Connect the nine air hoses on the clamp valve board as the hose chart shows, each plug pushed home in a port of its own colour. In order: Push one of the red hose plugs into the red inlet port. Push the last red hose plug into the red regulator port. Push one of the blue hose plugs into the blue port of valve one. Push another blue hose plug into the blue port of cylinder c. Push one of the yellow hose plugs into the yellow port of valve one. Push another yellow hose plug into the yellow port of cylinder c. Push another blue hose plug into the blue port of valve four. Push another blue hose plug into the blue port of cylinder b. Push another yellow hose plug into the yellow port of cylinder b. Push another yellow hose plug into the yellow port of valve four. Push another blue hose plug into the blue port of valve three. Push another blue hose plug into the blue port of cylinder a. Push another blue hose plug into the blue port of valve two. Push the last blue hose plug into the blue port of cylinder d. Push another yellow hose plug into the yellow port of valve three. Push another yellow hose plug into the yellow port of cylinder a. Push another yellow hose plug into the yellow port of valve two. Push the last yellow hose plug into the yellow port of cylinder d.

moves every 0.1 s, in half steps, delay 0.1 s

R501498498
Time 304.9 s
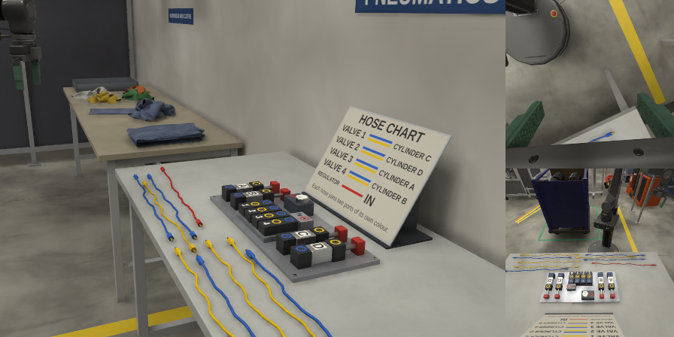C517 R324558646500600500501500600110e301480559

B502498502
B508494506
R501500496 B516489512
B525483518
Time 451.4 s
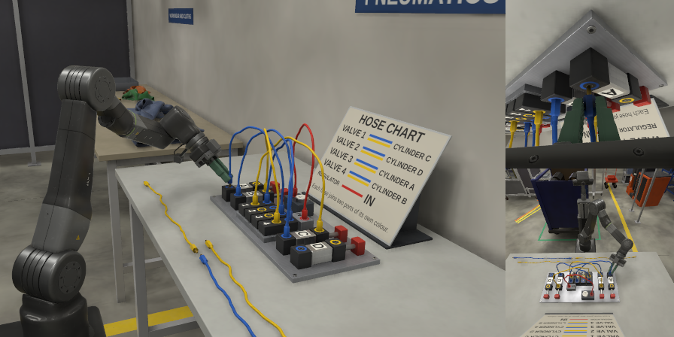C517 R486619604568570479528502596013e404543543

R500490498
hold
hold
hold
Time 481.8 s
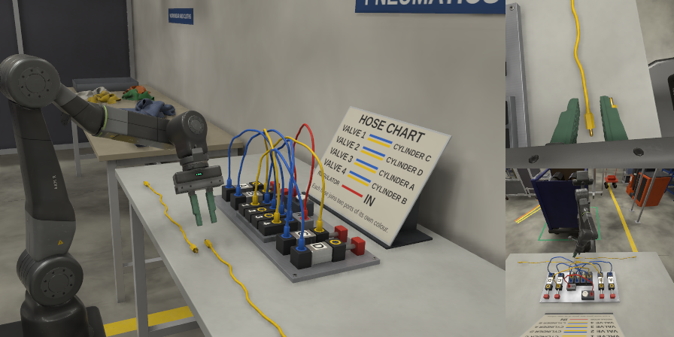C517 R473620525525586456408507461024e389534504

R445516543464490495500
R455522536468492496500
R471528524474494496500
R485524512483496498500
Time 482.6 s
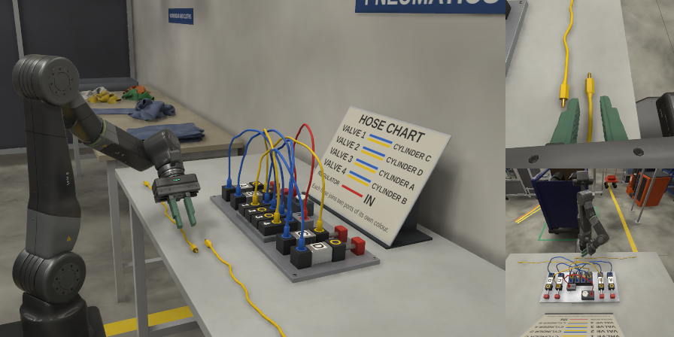C517 R463626534533570437412500453024e394534513

hold
hold
R501502498
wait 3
R514512472502504501500
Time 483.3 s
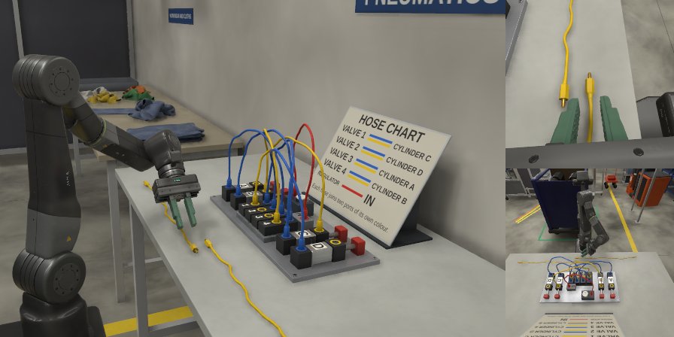C517 R463626533533570437412500453024e394534513

R528526448505508503500
R525532450
R515534469
R507530486
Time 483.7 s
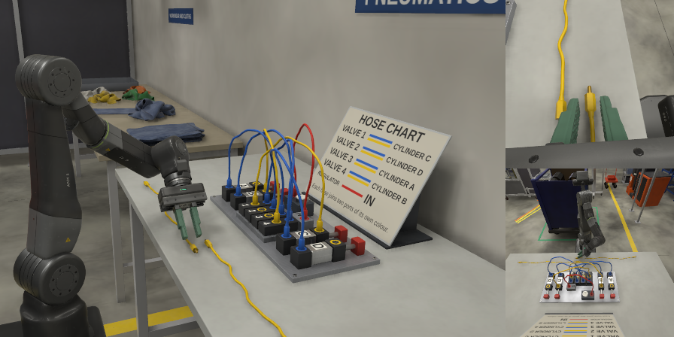C517 R467632525530572438410500457024e396535513

R501524496
R500514500
R500504500
hold
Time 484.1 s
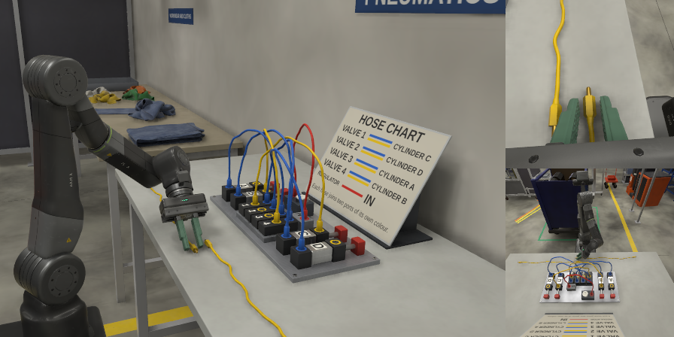C517 R468636524530572437410500457024e398535515

hold
R500502500500500500476
hold
hold
hold
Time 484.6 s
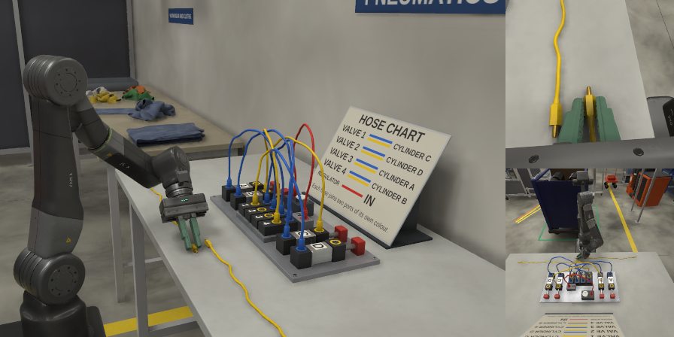C517 R468636524530572437410500457013e398535515

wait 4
R500482500504502501500
R502464500510506498500
R502456500519514495500
R504456501527520493500
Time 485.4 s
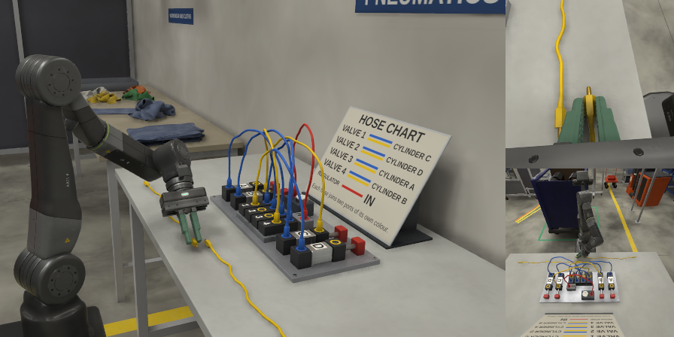C517 R468630524528576442408505462013e394534510

R507456502531522492500
R509458504531520490500
R512460507531520490500
R515462509531522492500
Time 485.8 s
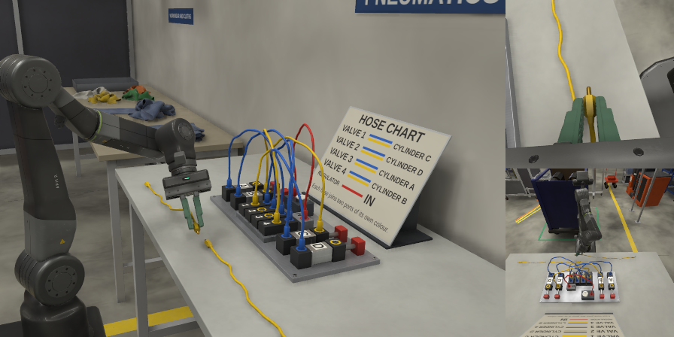C517 R470620525525587457404518480013e387534502

R521464511531522492500
R526468514531520490500
R529476517531520490500
R534482518531520492500
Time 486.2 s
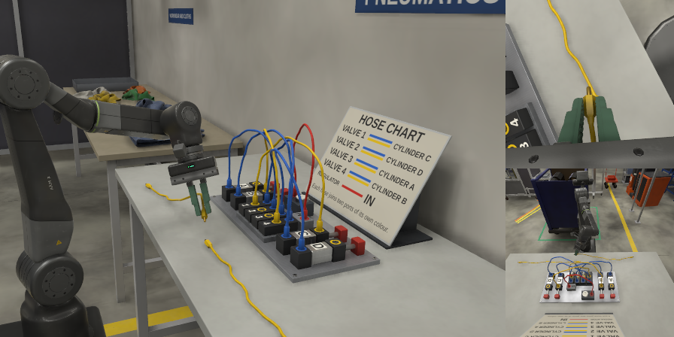C517 R476614528526593474404527501013e384534500

R535486518531522492500
R536490520531522490500
R536496522532520490500
R536498522533520492500
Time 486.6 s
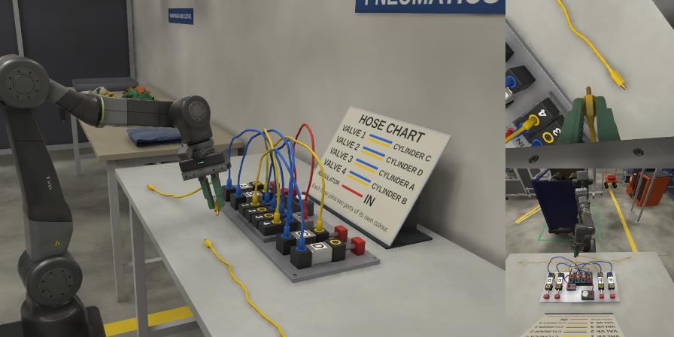C517 R484612533529595493407530523013e385534501

R536498522531522492500
R536498522531522490500
R536500520531520490500
R536500520531520492500
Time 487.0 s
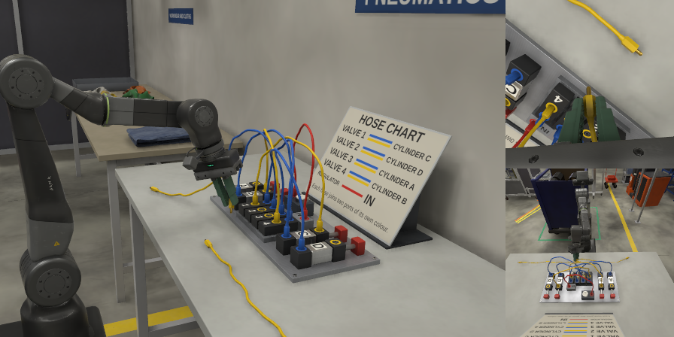C517 R492612537535593510415527545013e387534503

R538502521533520492500
R536502522532522490500
R534502520531522490500
R536502520531520490500
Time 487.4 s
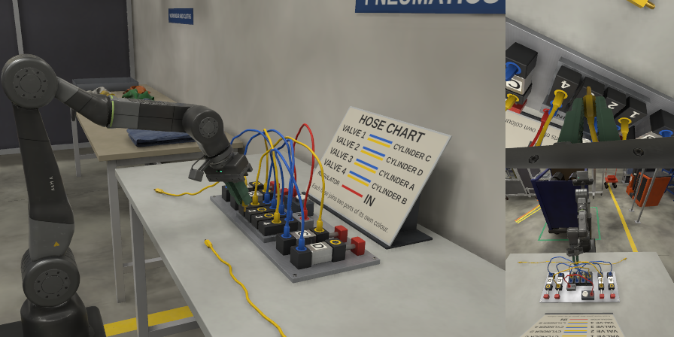C517 R500612542544586525425520563013e389534504

R536504522533520492500
R534506522533522492500
R534508520531522490500
R534510520529520491500
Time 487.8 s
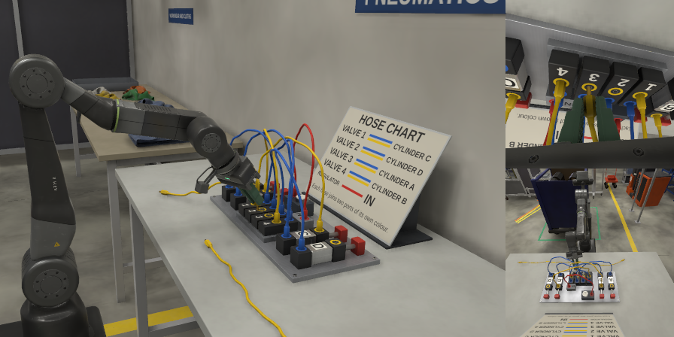C517 R508614547554576537438507578013e393534505

R532514521523514494500
R525516518514508497500
R515510511
hold
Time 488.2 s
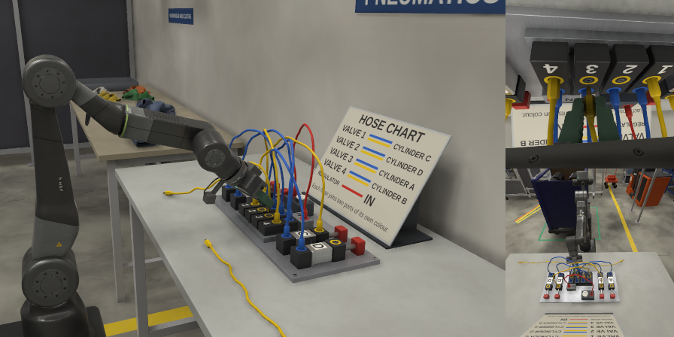C517 R514617550559570541444499583013e398534508

hold
hold
hold
hold
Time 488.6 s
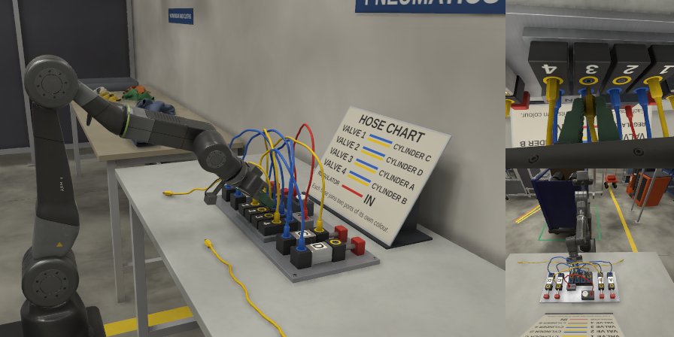C517 R514617550559570541444500583013e398534508

R496498501
hold
hold
hold
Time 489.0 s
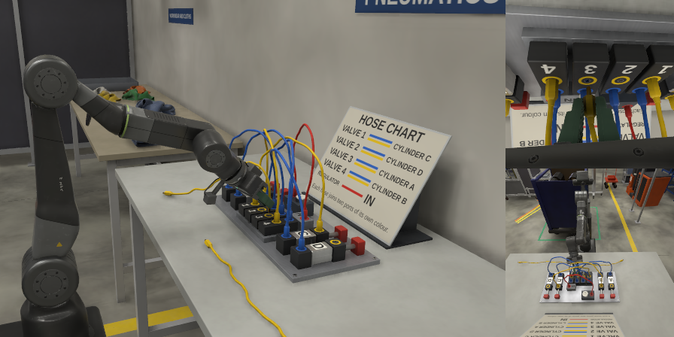C517 R514616551559570541444500583013e398534508

hold
R500504498502502500500
R500510498
R500516500
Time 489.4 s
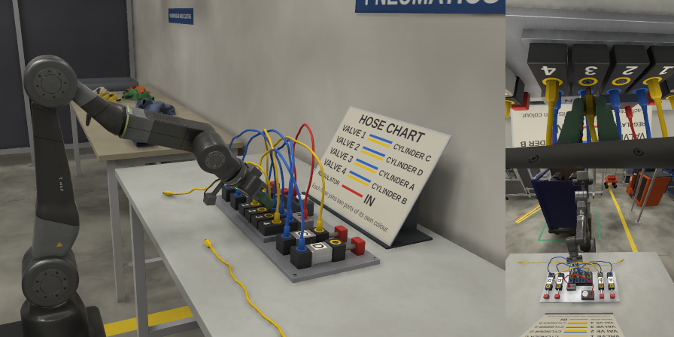C517 R514618550560569541444499583013e398534508

R500518500
R500518500
R500520500
R500522500500500502500
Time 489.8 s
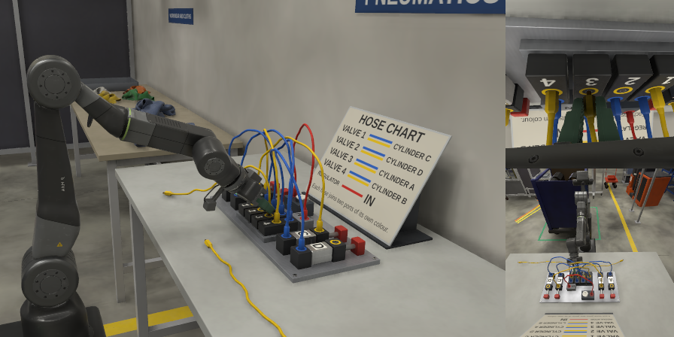C517 R514621550560569541444499583013e400534508

R500524500
R500522500
hold
hold
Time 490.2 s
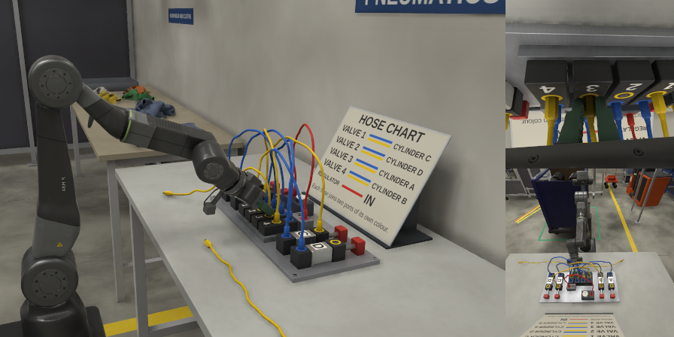C517 R514622550561568542444499583013e400535509

R500506500
R500498500
hold
hold
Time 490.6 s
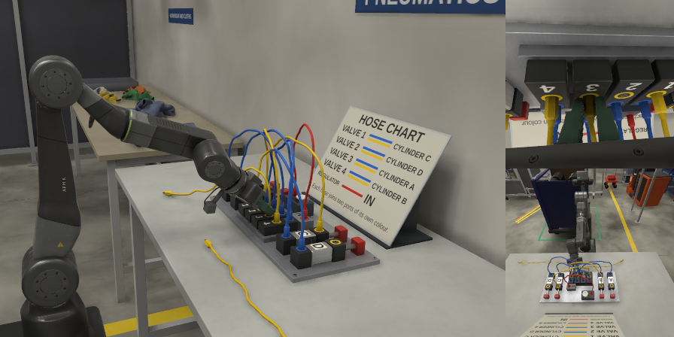C517 R514622550559569541444498583013e400535509

hold
hold
hold
hold
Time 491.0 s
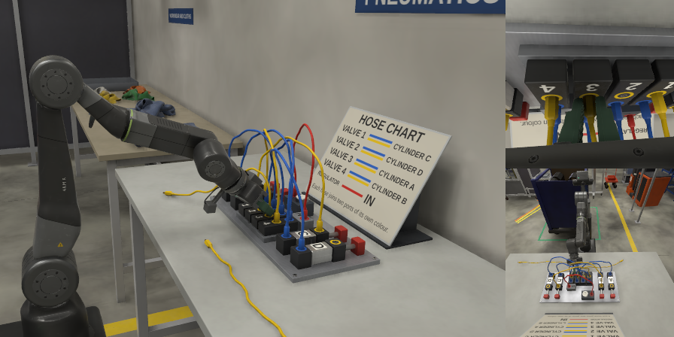C517 R514622550559569541444498583013e400535509

R500496500500500500514
R500496500500500500510
hold
hold
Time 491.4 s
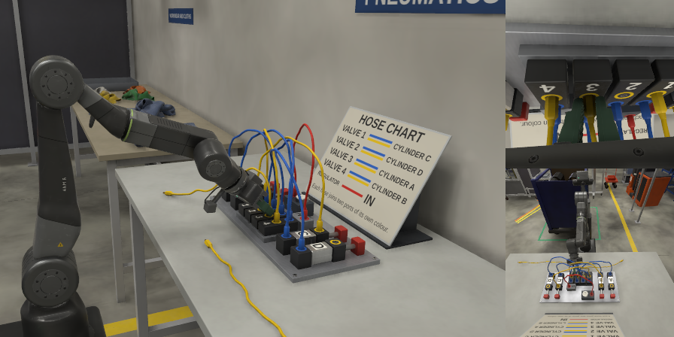C517 R514621550559569541444499583028e400535509

R493498496500502502500
R480486486500506508500
R465474484500510516500
R446468497500514525500
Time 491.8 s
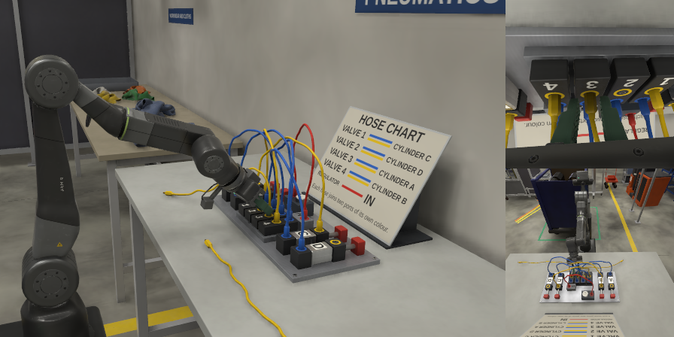C517 R510619548556573539448495585023e396534507

R432468515500518531500
R426468527498520533500
R424470536499520535500
R424474542499518535500
